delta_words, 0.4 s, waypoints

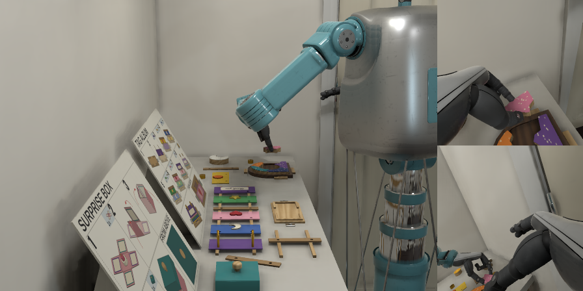R 393 324 1967, -89 35 -29, -38 -24 89, 96, tips 15 -12 123, 21 106 124, 4 106 125. L 172 479 1949, 40 91 7, 12 3 -99, 12, tips 15 -28 124, 15 -66 125, 6 -44 63. Base. Camera 552, 0 24 97, 100 2 0

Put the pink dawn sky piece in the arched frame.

R right 0 L left 7 down 25 near 16 cw 10 close 12t501487497i502512497m500500500 B500500500
